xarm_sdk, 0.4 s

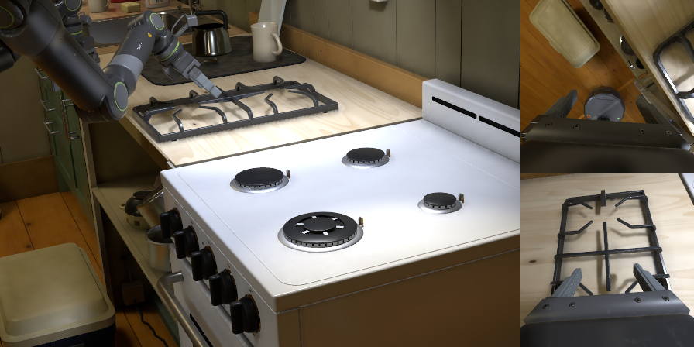R 709 -285 73, 46 -45 -77, -70 -71 0, 95. L 604 16 89, 0 0 -100, 0 -100 0, 110. Camera -1079 -1220 606, 85 39 -35, 39 -92 -7
right.set_servo_cartesian([708.8, -285.1, 72.9, -179.6, -39.9, -44.6])
right.set_gripper_position(734)
left.set_servo_cartesian([604.5, 16.4, 88.8, -179.9, 0.1, 0.2])
left.set_gripper_position(850)

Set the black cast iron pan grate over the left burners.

right.set_servo_cartesian([718.1, -294.7, 57.0, -179.7, -40.3, -44.6])
right.set_gripper_position(425)
left.set_servo_cartesian([604.4, 16.2, 88.6, -180.0, 0.1, 0.1])
